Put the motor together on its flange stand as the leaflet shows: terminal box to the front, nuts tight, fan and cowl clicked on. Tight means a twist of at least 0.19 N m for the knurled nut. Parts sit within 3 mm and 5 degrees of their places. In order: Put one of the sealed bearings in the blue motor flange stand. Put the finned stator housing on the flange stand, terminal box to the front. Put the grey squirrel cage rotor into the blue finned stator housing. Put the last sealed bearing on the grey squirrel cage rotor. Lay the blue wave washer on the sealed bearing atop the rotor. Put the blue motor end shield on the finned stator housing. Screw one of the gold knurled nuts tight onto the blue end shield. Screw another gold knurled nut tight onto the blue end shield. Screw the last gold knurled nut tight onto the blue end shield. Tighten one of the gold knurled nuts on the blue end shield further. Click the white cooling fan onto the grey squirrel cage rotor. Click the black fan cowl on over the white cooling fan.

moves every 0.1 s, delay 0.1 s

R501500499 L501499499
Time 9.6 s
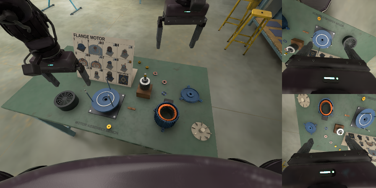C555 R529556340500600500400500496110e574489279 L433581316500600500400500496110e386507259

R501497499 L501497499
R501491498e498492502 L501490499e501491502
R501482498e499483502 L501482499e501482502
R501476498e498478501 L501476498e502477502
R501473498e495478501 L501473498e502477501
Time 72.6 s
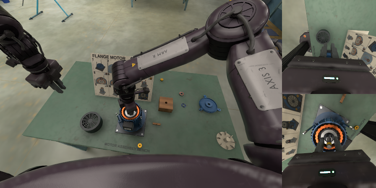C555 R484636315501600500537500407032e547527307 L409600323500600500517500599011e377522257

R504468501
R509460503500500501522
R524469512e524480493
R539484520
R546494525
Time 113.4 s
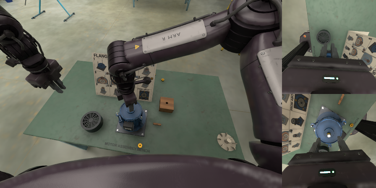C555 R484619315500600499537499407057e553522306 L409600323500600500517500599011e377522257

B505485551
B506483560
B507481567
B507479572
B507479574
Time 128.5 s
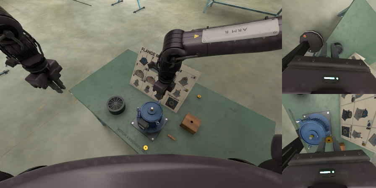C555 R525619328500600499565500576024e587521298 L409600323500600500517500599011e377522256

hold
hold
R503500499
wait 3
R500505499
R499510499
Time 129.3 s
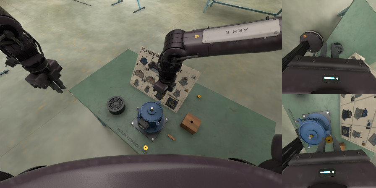C555 R526619328500600499565500576024e587521298 L409600323500600500517500599011e377522256

R500514499
R500515499
R500516499
R501514499
R501511499
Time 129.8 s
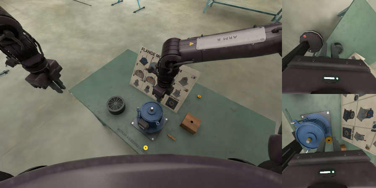C555 R525627328500600499565500576024e586525300 L409600323500600500517500599011e377522256

R501508499
R501504499
hold
hold
R502501499501522500500e499503501
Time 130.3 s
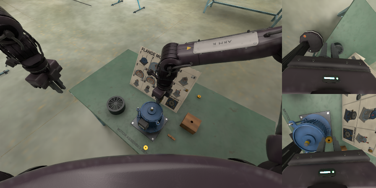C555 R525630328500600499565501576024e585527301 L409600323500600500517500599011e377522257

R502501499501543500500
R502501499500551500500
R502501499500552499500
R502501499500552499500
R502501499500552500500e502509501
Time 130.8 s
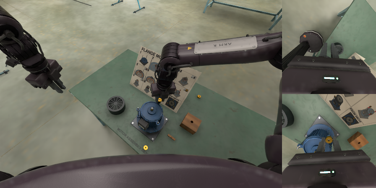C555 R525630328500600500600500506024e587531301 L409600323500600500517500599011e377522257

R503501499500552500500
R503501499500552499500e498504502
R503501499500552499500e496500502
R503501499500552500500
R503501499500552500500e498502501
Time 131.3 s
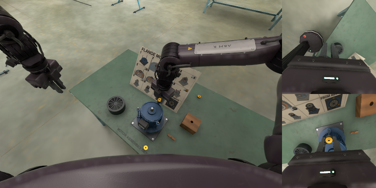C555 R524630328500600500561500421024e588534301 L409600323500600500517500599011e377522257

R503501499500552499500e497496501
R503501499500552499500
R503501498500552499500e499500501
R503501498500553500500e498499501
R503501498499552500500
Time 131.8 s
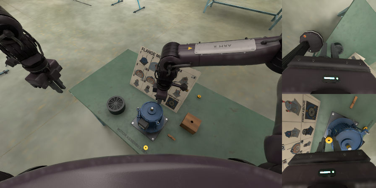C555 R524630328500600500468500405024e588534301 L409600323500600500517500599011e377522256

R503501498499552500500e498500501
R503501498500552500500
R503501498500552499500e500504501
R503501498499549500514
R503501497499534500509
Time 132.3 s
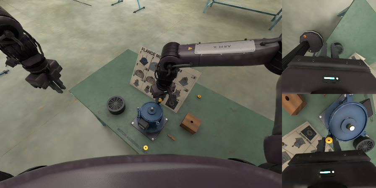C555 R525630328500600500404500473024e589535301 L409600323500600500517500599011e377522256

R503501497500518499500
R503501497500507499500
R501500498500502500500
hold
hold
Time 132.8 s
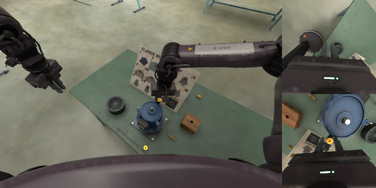C555 R525631328500600500400500498033e589537301 L409600323500600500517500599011e377522256

hold
hold
hold
R501500499500477500500
R501500499500454500500e494490501
R501499499500447500500
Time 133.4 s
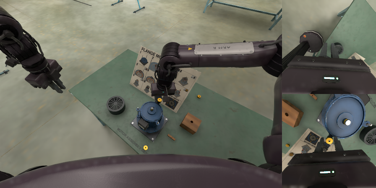C555 R525631328500600500401500484033e589536302 L409600323500600500517500599011e377522256

R501498499500447500500
R501499499499446500500e496489500
R501499499499446501500
R501499499500446500500
R502500498500446500500e493488500
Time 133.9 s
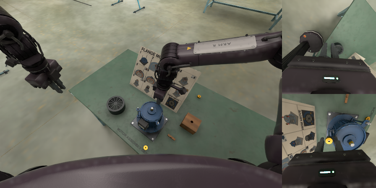C555 R525630328500600499462499407033e586530301 L409600323500600500517500599011e377522256

R501499499500446501500
R501499499500446501500
R501500499500446500500e492489500
R501499499500446500500
R501499499500446500500e496496500
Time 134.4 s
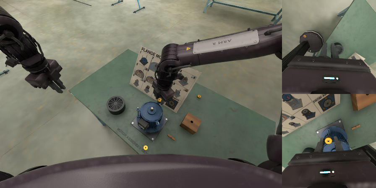C555 R525631328500600499560499420033e583524301 L409600323500600500517500599011e377522256

R501499499500446501500
R501500499500446501500e500499500
R501499499500446500500e499500501
R501499499500447500500e500501501
R501499499500446501500e499501501
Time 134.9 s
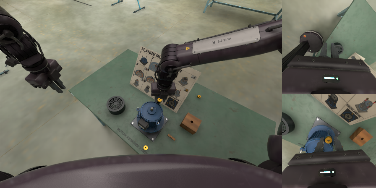C555 R525630328501600499599500510033e582522300 L409600323500600500517500599011e377522256

R501500499500446501500
R501500499500446500500e499501501
R501499499500446500500
R501499499500446500500e500503501
R501499499500446500500
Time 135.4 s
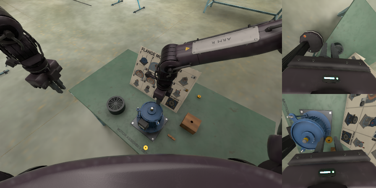C555 R525631328500600499543500591033e582521300 L409600323500600500517500599011e377522256

R502500499500446501500e499503501
R501499499500446501500
R501499498500447500500
R501499499500446500500
R501499499500449500483
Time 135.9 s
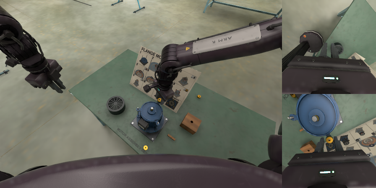C555 R525630328500600500445500583033e581520300 L409600323500600500517500599011e377522256

R501499499500465500500
R501500499500483500500
R501500499500494500500
hold
R503499499500500500500
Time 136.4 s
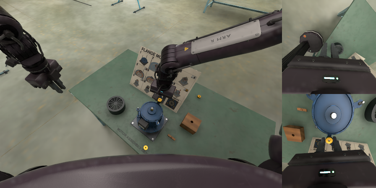C555 R524630328500600500409500542024e579516299 L409600323500600500517500599011e377522256

hold
hold
R503499499500500500490
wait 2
R503499499500524500500
R503499499500547500500
R503499499500554499500
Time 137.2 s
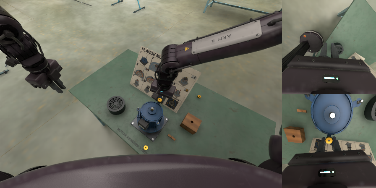C555 R525630328500600500415500553023e580517299 L409600323500600500517500599011e377522256

R503499499500555499500
R503499498500555500500
R503499498500555500500e504512502
R503499498500555499500
R503499498500555499500
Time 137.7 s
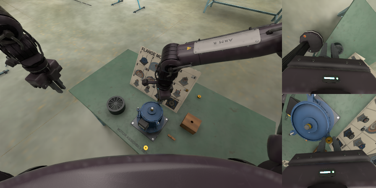C555 R525630328500600500501500600023e585524300 L409600322500600500517500599011e377522256

R503499498500556499500
R503499498500556499500
R503499498500555499500e502510502
R503499498500555499500
R503499498500555499500
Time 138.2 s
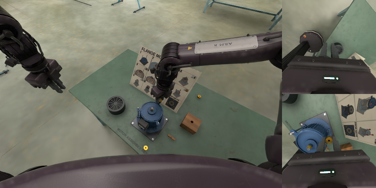C555 R525630328500600500586500551023e587531301 L409600322500600500517500599011e377522256

R503499498500555499500e501509502
R503499498500555500500e498500501
R503499498500555500500e497499501
R503499498499556499500e496502502
R502499498499556499500e498498501
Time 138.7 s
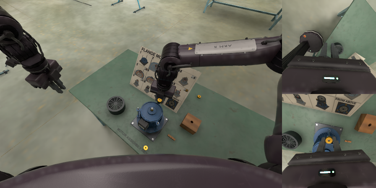C555 R525631328500600500588500453023e589534301 L409600322500600500517500599011e377522256

R502499498500555499500
R502499498500555499500e499499501
R502499498500555500500e497498501
R502499498500554500500
R502499498500555500500e498500501
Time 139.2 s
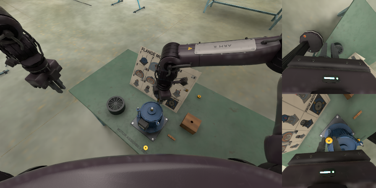C555 R525630328500600500504500400023e588534301 L409600323500600500517500599011e377522256

R502499498500555500500e497498501
R502499498500555500500e498501501
R502499498500555500500e497499501
R502499498500554500500
R502499499500551500515e501508501
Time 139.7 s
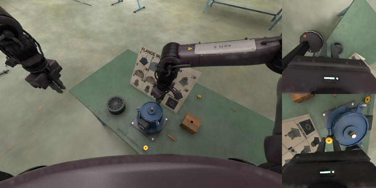C555 R525631328500600500416500445023e588534301 L409600322500600500517500599011e377522256

R502499499500536500510
R503499499500519500500
hold
hold
hold
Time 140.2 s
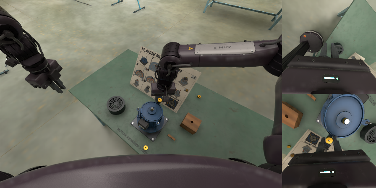C555 R525630328500600500400500497033e589536301 L409600323500600500517500599011e377522256

R500500498
hold
hold
hold
R501499499
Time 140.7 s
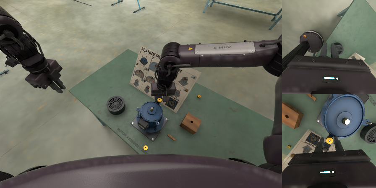C555 R525631328500600500400500497033e589536301 L409600323500600500517500599011e377522256

hold
R501499499500497500500
R501499499500478500500e496494501
R501500499500457500500
R501500499500448500500
R501499499500446500500e495489500
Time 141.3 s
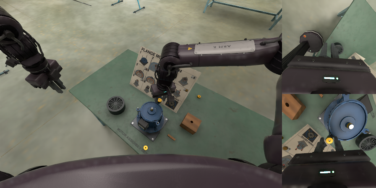C555 R525631328500600500407500464033e588534301 L409600323500600500517500599011e377522256

R501499499500446500500
R501499499500446500500e494489500
R501500499500446500500
R501499499500446500500e493488500
R501499499499447500500
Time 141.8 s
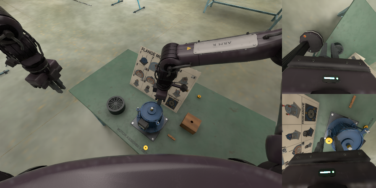C555 R525631328500600500483500402033e586528301 L409600323500600500517500599011e377522256

R501499499500446501500
R501500499500446501500e492489499
R502499499500446500500e493493500
R501499499500446500500
R501500499500447501500e498498500
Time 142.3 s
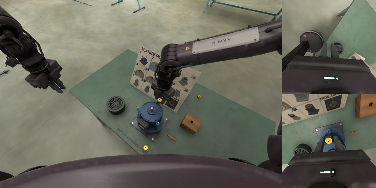C555 R525630328501600500575499434033e582522301 L409600323500600500517500599011e377522256

R501499499500446501500e500503501
R502499499500446500500
R501500499500446500500e499501501
R500500499500446500500
R501499499500446500500e500503501
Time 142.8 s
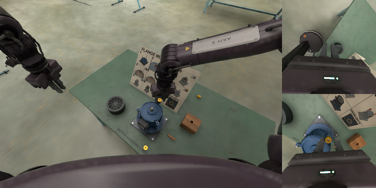C555 R525631328500600499595500530033e582522300 L409600323500600500517500599011e377522256

R501499499500446501500
R502500498500446501500e501503501
R501499499500446500500
R501499499500446500500e498501501
R501499499500447500500
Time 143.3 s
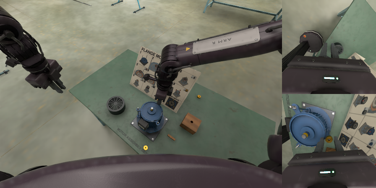C555 R525631328500600500523500597033e582522300 L409600323500600500517500599011e377522256

R501500499500447500500e500503501
R501499499500446501500
R502500499499446500500e496498501
R501499499500449500482
R500500499500465500500
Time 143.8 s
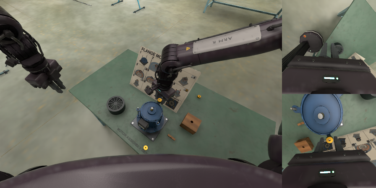C555 R525630328500600500429500570033e582521300 L409600323500600500517500599011e377522256

R501499499500483500500
R501499499500494500500
hold
hold
hold
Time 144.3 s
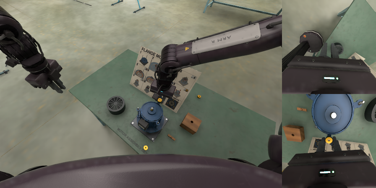C555 R525630328500600500409500542024e581519300 L409600323500600500517500599011e377522256

hold
hold
R502500498500523500500
R502500498500545500500
R502500498500554500500
R502500498500555500500e505510502
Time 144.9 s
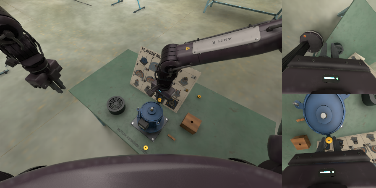C555 R525630328500600500443500582024e583523300 L409600322500600500517500599011e377522256

R502500498500555500500
R502500498500554500500
R502500498500554500500
R502500498500554500500
R502500498500555500500
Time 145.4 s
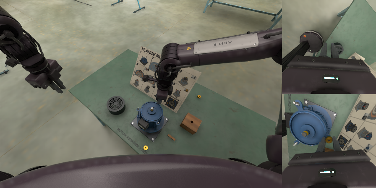C555 R525630328500600500531500595024e586528301 L409600322500600500517500599011e377522256

R502500498500555500500e501511502
R502500498500554500500
R502500498500554500500
R502500498500554499500e498505502
R503500498500555500500e496498501
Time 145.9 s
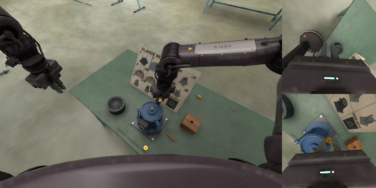C555 R525631328500600500598500522024e588534301 L409600322500600500517500599011e377522256

R503500498500555500500
R503500498499554499500e498498501
R503500498499554500500
R503500498500554499500e497503502
R503500498500554499500e495499502
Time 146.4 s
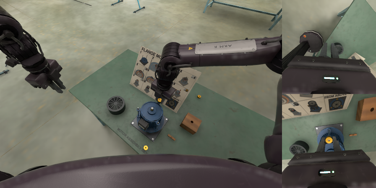C555 R525630328500600500569500428024e589534301 L409600323500600500517500599011e377522256

R503500498500555499500e498499501
R503500498500554499500e498499501
R503500498500554500500e497499501
R503500498500554500500
R503500498500555499500e496500502
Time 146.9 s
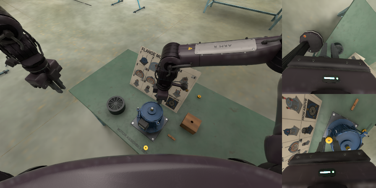C555 R525631328500600500474500403024e588533301 L409600323500600500517500599011e377522256

R503500498499555499500e495498502
R503500498499554500500
R503500498500554500500
R503500498500551500514e501509501
R503500498500535500509
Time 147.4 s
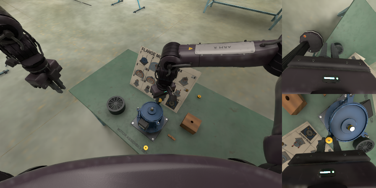C555 R525631328500600500404500472024e589536301 L409600322500600500517500599011e377522256

R503500498500518500500
hold
R501499499500502500500
hold
hold
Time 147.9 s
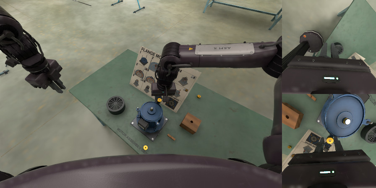C555 R525631328500600500400500498033e589538301 L409600323500600500517500599011e377522256

hold
hold
hold
R501500499500477500500
R501500499500454500500e495491501
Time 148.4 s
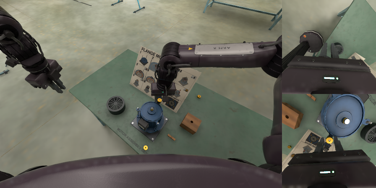C555 R525631328500600500400500493033e589538301 L409600323500600500517500599011e377522256

R501499499500446500500
R501499498500446500500
R501499498499446501500e496491500
R501500499499446500500
R501499500500447500500
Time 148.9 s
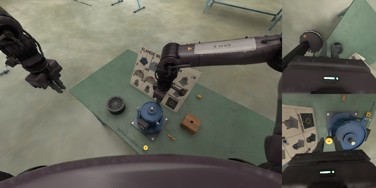C555 R525631328500600499454499411033e588533301 L409600323500600500517500599011e377522256

R501499499500447501500e493489500
R501499498500446501500
R501499499501446500500
R501500499500446500500e492488500
R501500499500446500500
